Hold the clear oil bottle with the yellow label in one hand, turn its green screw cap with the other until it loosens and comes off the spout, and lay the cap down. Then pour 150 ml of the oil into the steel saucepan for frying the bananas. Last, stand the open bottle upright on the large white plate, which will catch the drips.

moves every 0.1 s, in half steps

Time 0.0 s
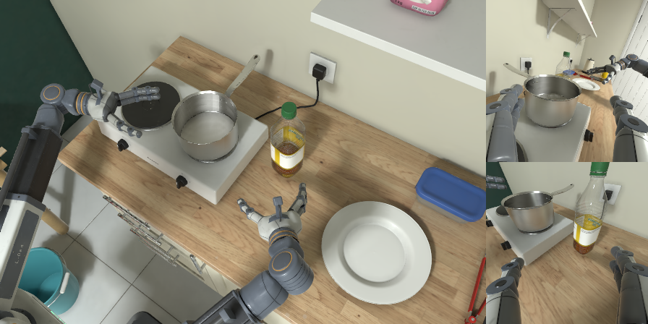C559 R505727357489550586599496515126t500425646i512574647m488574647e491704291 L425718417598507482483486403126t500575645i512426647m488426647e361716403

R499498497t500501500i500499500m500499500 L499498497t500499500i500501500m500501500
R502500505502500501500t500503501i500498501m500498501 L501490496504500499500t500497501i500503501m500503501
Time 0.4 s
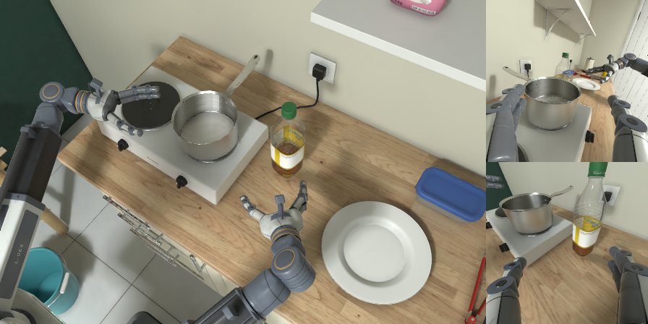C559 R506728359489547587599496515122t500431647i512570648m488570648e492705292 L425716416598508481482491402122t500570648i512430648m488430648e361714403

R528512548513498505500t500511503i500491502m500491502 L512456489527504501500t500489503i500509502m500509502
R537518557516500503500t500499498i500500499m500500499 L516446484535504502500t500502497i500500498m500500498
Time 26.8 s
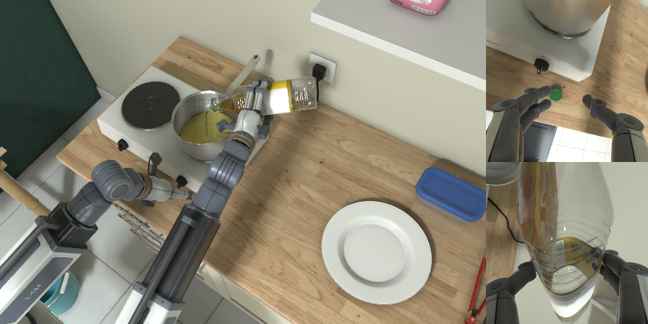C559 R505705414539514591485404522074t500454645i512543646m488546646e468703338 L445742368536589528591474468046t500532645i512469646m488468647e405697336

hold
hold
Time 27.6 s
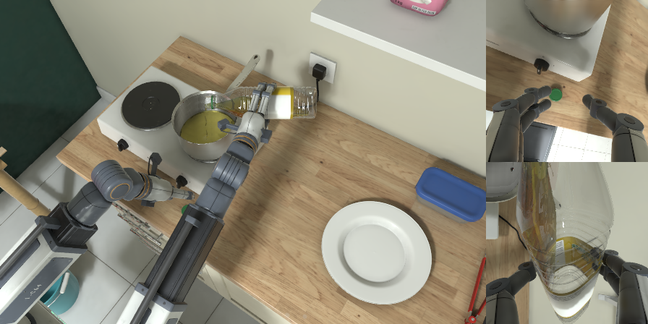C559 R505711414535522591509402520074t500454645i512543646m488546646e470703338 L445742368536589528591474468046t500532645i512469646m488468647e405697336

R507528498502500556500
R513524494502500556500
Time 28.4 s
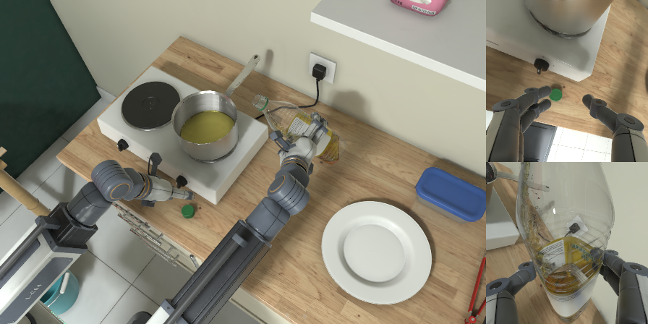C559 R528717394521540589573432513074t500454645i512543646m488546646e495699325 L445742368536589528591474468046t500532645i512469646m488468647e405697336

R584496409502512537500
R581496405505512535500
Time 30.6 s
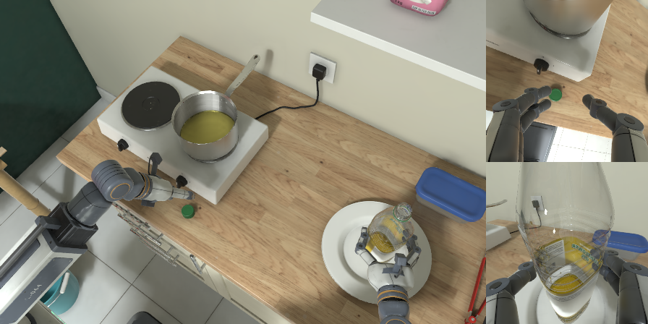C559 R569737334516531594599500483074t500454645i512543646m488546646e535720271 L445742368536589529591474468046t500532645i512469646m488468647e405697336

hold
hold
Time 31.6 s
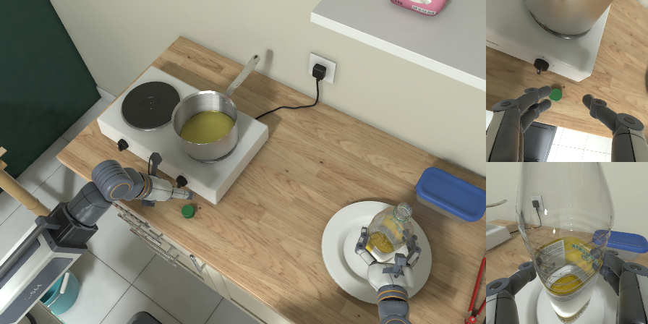C559 R569737334516531594599500483074t500454645i512543646m488546646e534720271 L445742368536589529591474468046t500532645i512469646m488468647e405697336

R497504501
R496506499
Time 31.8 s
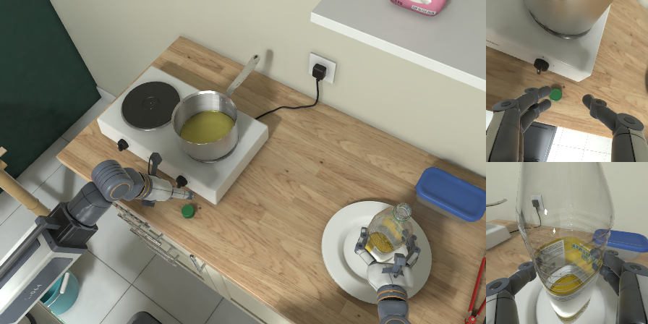C559 R569738335516531594599500483074t500454645i512543646m488546646e534721271 L445742368536589529591474468046t500532645i512469646m488468647e405697336

R496508499
R498508499
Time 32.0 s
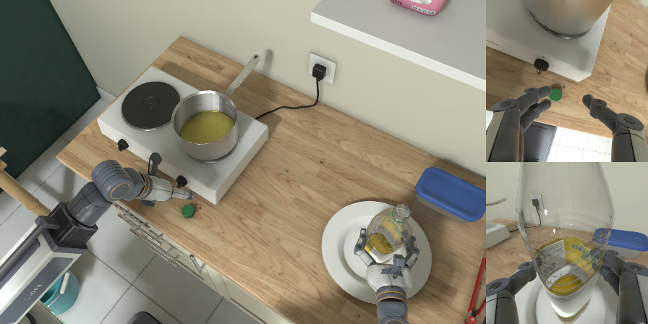C559 R568739335516531594599500483074t500454645i512543646m488546646e534722271 L445742368536589529591474468046t500532645i512469646m488468647e405697336

R498508499
R498508499
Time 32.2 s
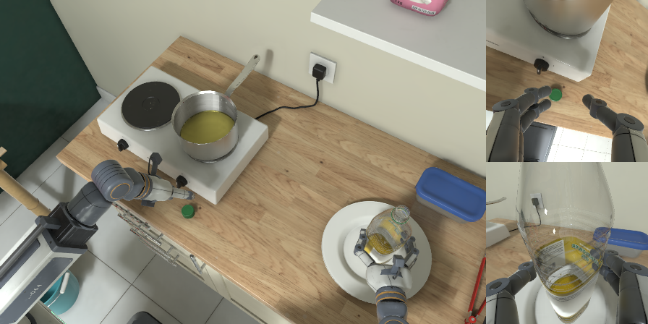C559 R569740335516531594599500483074t500454645i512543646m488546646e534723271 L445742368536589529591474468046t500532645i512469646m488468647e405697336

R498508499
R498496499
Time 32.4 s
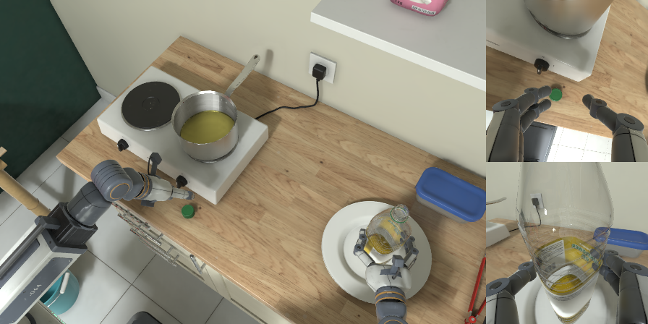C559 R568740335516531594599500483074t500454645i512543646m488546646e534724271 L445742368536589529591474468046t500532645i512469646m488468647e405697336

hold
R499496497
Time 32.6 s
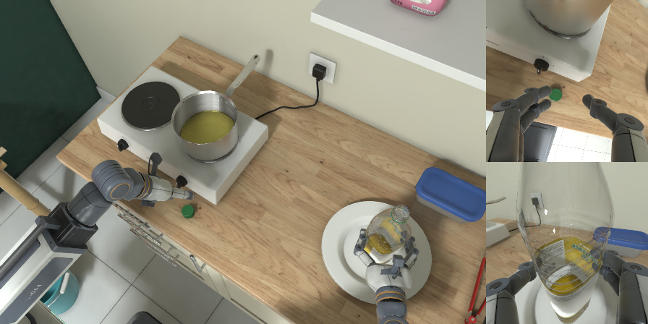C559 R569740335516531594599500483074t500454645i512543646m488546646e534723271 L445742368536589529591474468046t500532645i512469646m488468647e405697336

hold
hold
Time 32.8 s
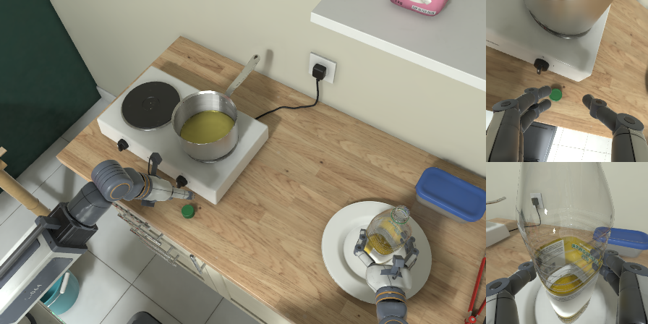C559 R569740335516531594599500483074t500454645i512543646m488546646e534723271 L445742368536589529591474468046t500532645i512469646m488468647e405697336

hold
Rt500530495i500475496m500474497
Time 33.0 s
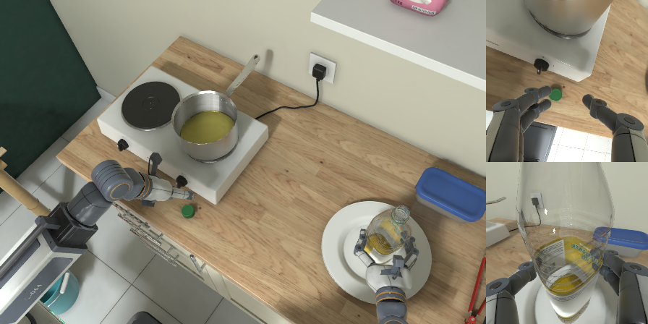C559 R569740335516531594599500483074t500454645i512543646m488546646e534723271 L445742368536589529591474468046t500532645i512469646m488468647e405697336

Rt500513499i500489499m500489499
Rt500499500i500501500m500501500
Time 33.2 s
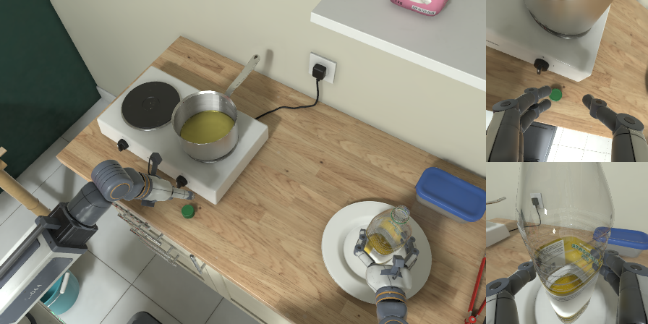C559 R569740335516531594599500483075t500453645i512544646m488547646e534723271 L445742368536589529591474468046t500532645i512469646m488468647e405697336

Rt500498500i500502500m500502500
Rt500498500i500502500m500502500
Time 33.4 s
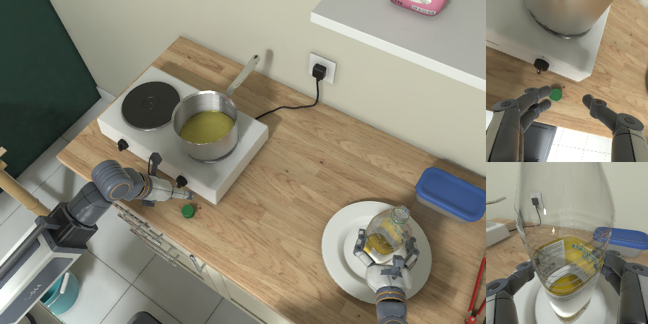C559 R569740335516531594599500483081t500450645i512546646m488549646e534723271 L445742368536589529591474468046t500532645i512469646m488468647e405697336

Rt500498500i500503500m500503500
Rt500492500i500511500m500509500
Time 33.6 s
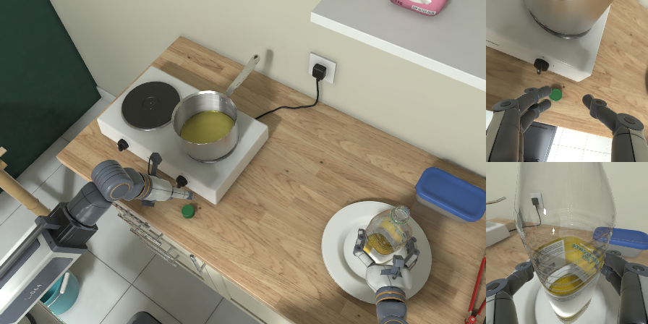C559 R569740335516531594599500483084t500449645i512548646m488551646e534723271 L445742368536589529591474468046t500532645i512469646m488468647e405697336

Rt500483500i500521500m500518500
Rt500486500i500517500m500513500
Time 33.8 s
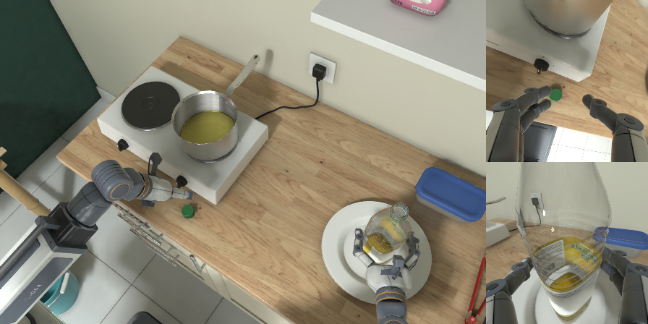C559 R569740335516531594599500483106t500439645i512561647m488562647e534723271 L445742368536589529591474468046t500532645i512469646m488468647e405697336

Ri500508500m500506500
Rt500498501
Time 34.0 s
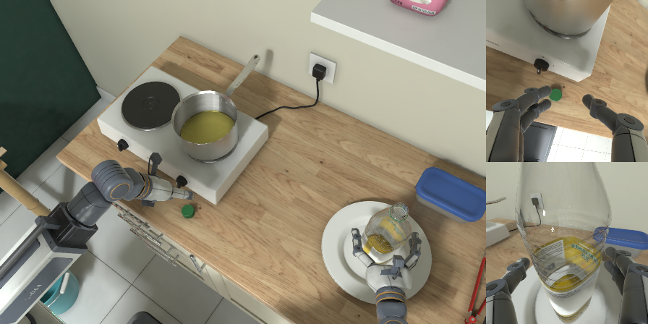C559 R569740335516531594599500483114t500434645i512565647m488565647e534723271 L445742368536589529591474468046t500532645i512469646m488468647e405697336

Rt500500501i500499500m500499500
hold
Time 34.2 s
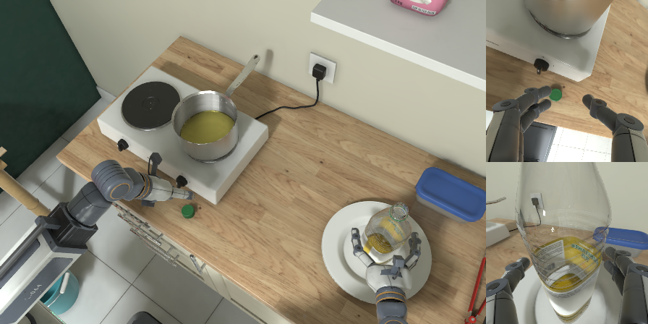C559 R569740335516531594599500483113t500434646i512565647m488564647e534723271 L445742368536589529591474468046t500532645i512469646m488468647e405697336

Rt500501500
hold
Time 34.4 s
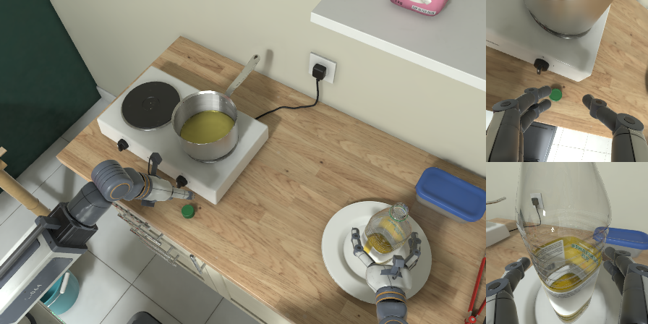C559 R569740335516531594599500483112t500435646i512564647m488564647e534723271 L445742368536589529591474468046t500532645i512469646m488468647e405697336

R498496499
hold
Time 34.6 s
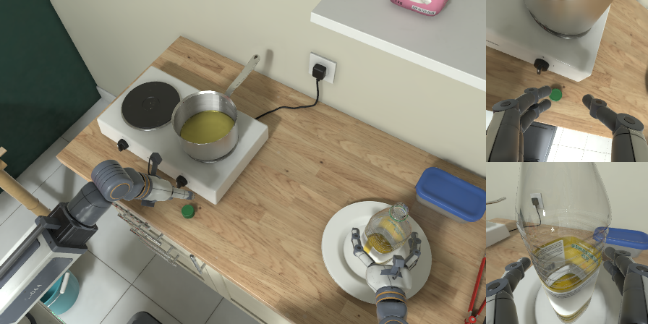C559 R569740335516531594599500483112t500435646i512564647m488564647e534723271 L445742368536589529591474468046t500532645i512469646m488468647e405697336

hold
R498496499
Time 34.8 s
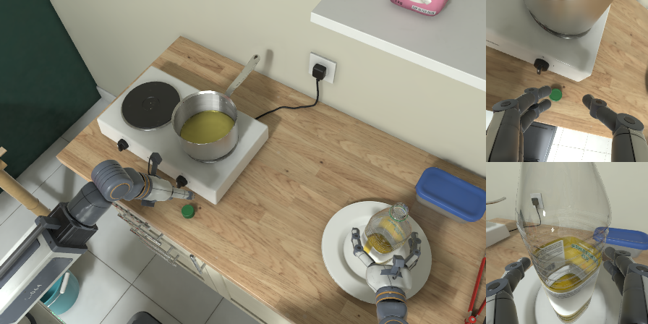C559 R569740335516531594599500483112t500435646i512564647m488564647e534723271 L445742368536589529591474468046t500532645i512469646m488468647e405697336

hold
hold
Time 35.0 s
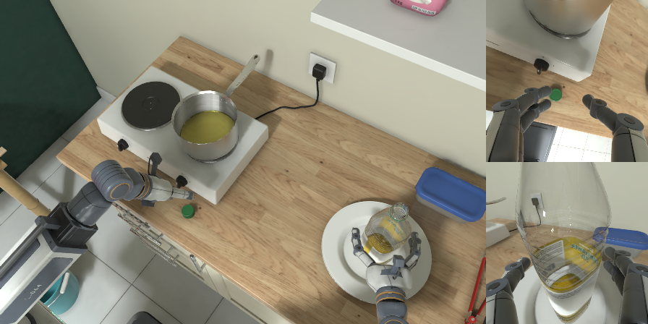C559 R569740335516531594599500483112t500435646i512564647m488564647e534723271 L445742368536589529591474468046t500532645i512469646m488468647e405697336

R496494488
R494490475
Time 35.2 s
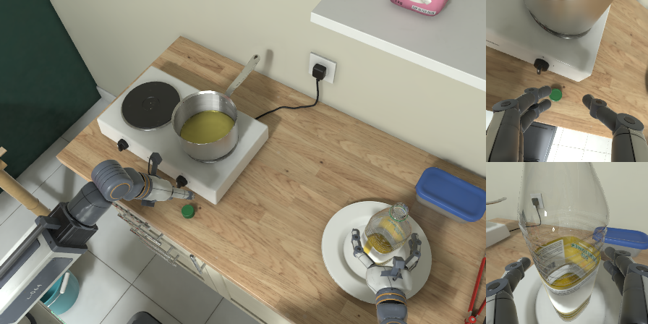C559 R568740333516531594599500483112t500435646i512564647m488564647e534723270 L445742368536589529591474468046t500532645i512469646m488468647e405697336

R490484454
R489478439
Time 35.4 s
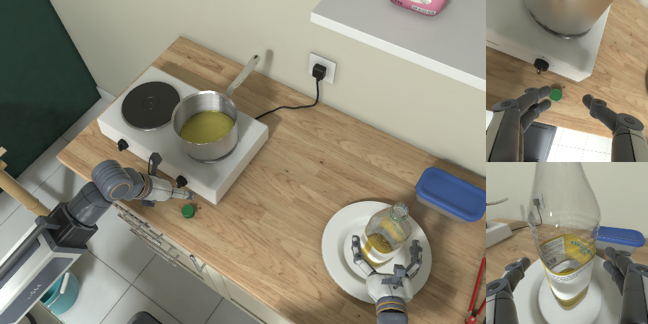C559 R567738328516531594599500483112t500435646i512564647m488564647e533722267 L445742368536589529591474468046t500532645i512469646m488468647e405697336

R487464428494496500500
R486452425487494502500
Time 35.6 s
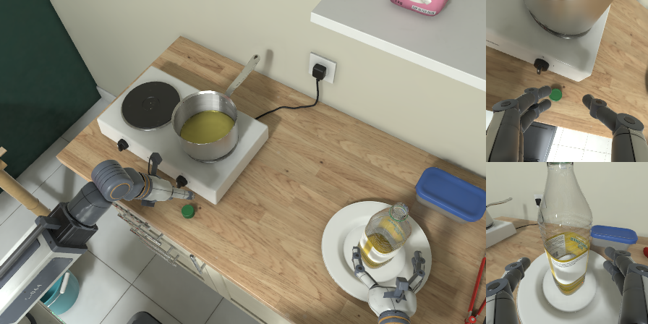C559 R566734320514534593599500485112t500435646i512564647m488564647e532718260 L445742368536589529591474468046t500532645i512469646m488468647e405697336

R489444433480490502500
R492442444478488503500
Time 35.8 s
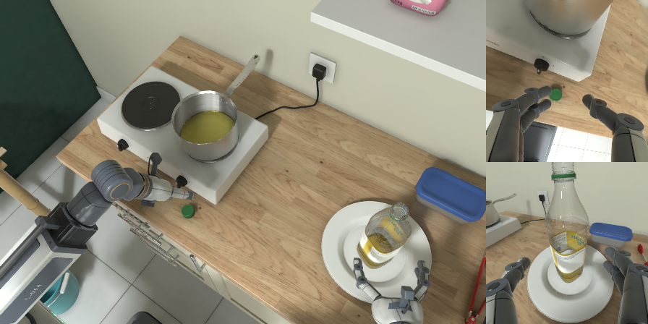C559 R565729313511541591599500488112t500435646i512564647m488564647e533711255 L445742368536589529591474468046t500532645i512469646m488468647e405697336

R493450459480488502500
R495462473485490501500
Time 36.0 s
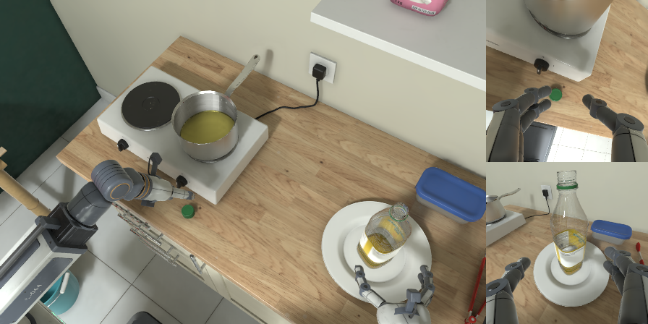C559 R564724309507547588600500492112t500435646i512564647m488564647e535703253 L445742368536589529591474468046t500532645i512469646m488468647e405697336

R496478486491494501500
R498490495
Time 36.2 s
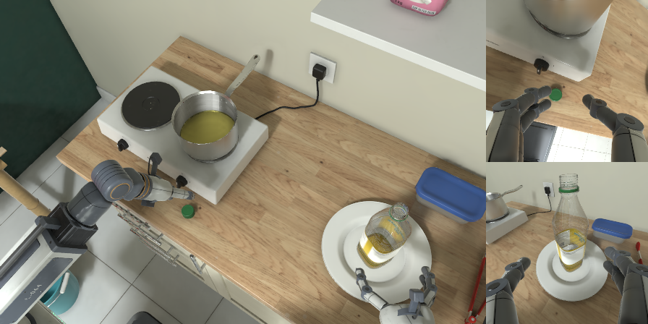C559 R564723307505550587600500494112t500435646i512564647m488564647e536699252 L445742368536589529591474468046t500532645i512469646m488468647e405697336

hold
hold
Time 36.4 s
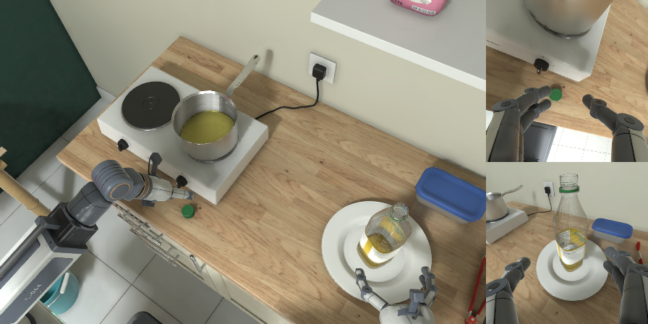C559 R564722307505550587600500494112t500435646i512564647m488564647e536699252 L445742368536589529591474468046t500532645i512469646m488468647e405697336

hold
hold
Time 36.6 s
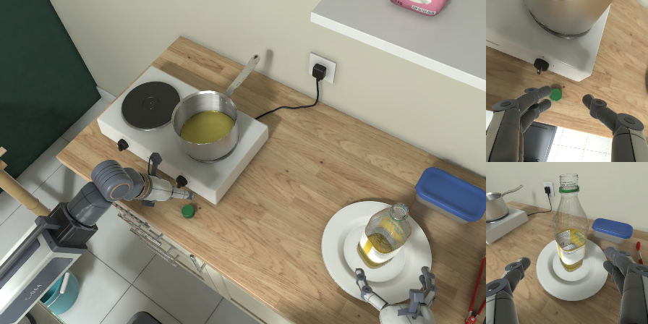C559 R564723307505550587600500494112t500435646i512564647m488564647e536699252 L445742368536589529591474468046t500532645i512469646m488468647e405697336

hold
R500498500
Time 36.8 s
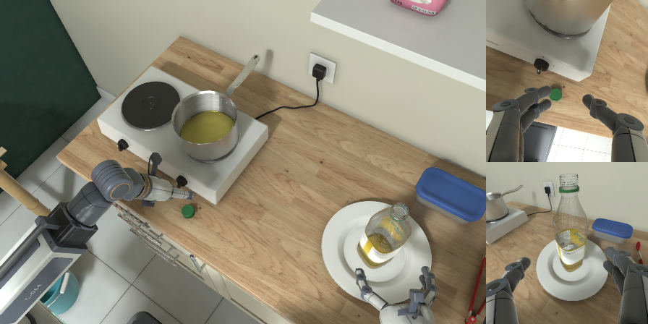C559 R564723307505550587600500494112t500435646i512564647m488564647e536699252 L445742368536589529591474468046t500532645i512469646m488468647e405697336

hold
R498498499
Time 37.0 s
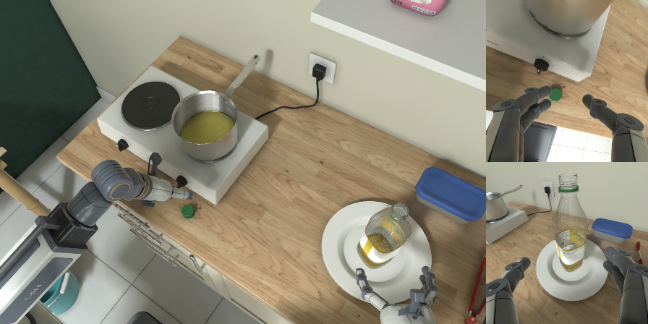C559 R564723307505550587600500494112t500435646i512564647m488564647e537699252 L445742368536589529591474468046t500532645i512469646m488468647e405697336

hold
hold
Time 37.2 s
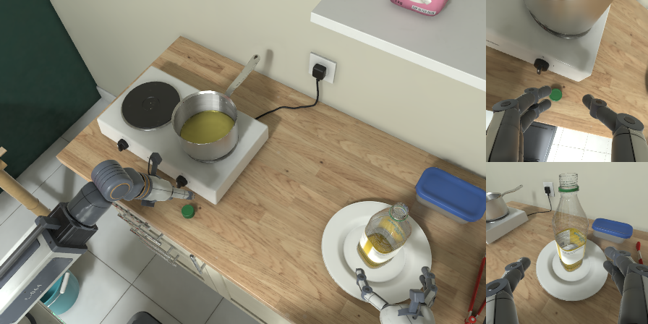C559 R564723307505550587600500494112t500435646i512564647m488564647e537699252 L445742368536589529591474468046t500532645i512469646m488468647e405697336

hold
hold
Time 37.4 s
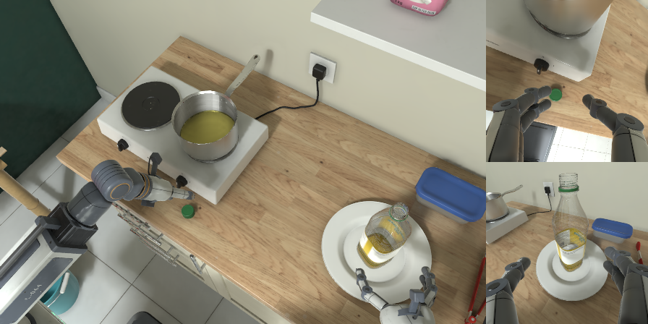C559 R564723307505550587600500494112t500435646i512564647m488564647e537699252 L445742368536589529591474468046t500532645i512469646m488468647e405697336

hold
hold
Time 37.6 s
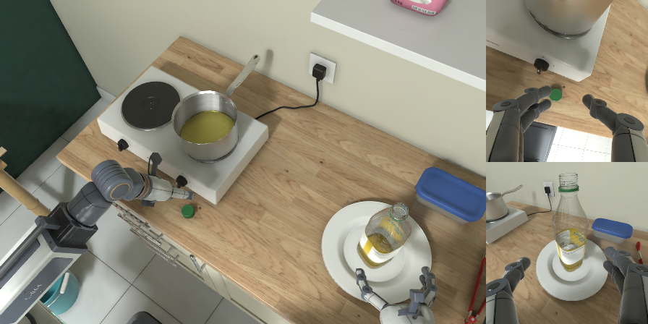C559 R564723307505550587600500494112t500435646i512564647m488564647e537699252 L445742368536589529591474468046t500532645i512469646m488468647e405697336

hold
hold
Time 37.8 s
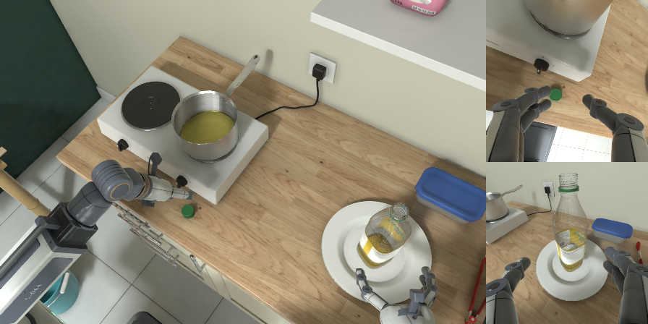C559 R564723307505550587600500494112t500435646i512564647m488564647e537699252 L445742368536589529591474468046t500532645i512469646m488468647e405697336

hold
hold
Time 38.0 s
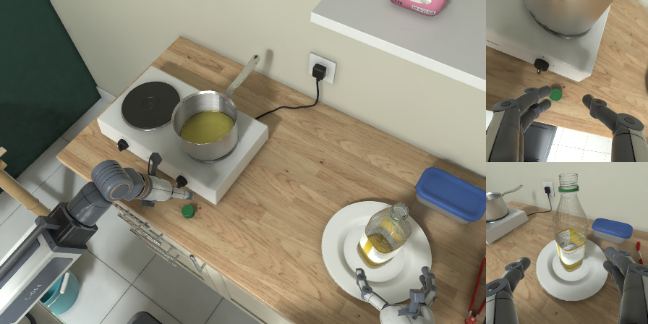C559 R564723307505550587600500494112t500435646i512564647m488564647e537699252 L445742368536589529591474468046t500532645i512469646m488468647e405697336

hold
hold
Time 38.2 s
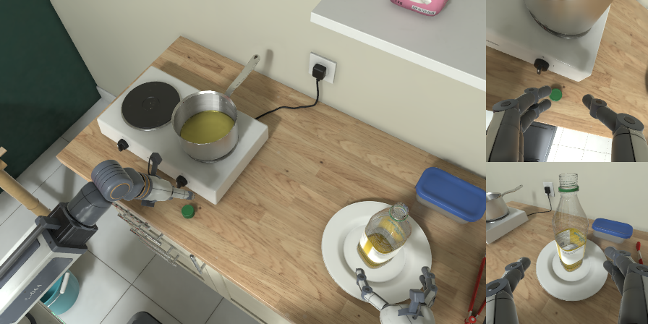C559 R564723307505550587600500494112t500435646i512564647m488564647e537699252 L445742368536589529591474468046t500532645i512469646m488468647e405697336

hold
hold
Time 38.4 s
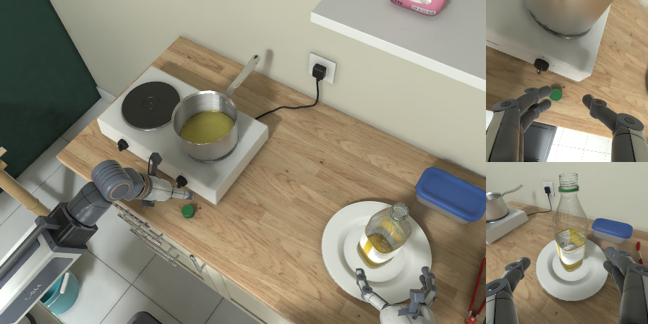C559 R564723307505550587600500494112t500435646i512564647m488564647e537699252 L445742368536589529591474468046t500532645i512469646m488468647e405697336

done
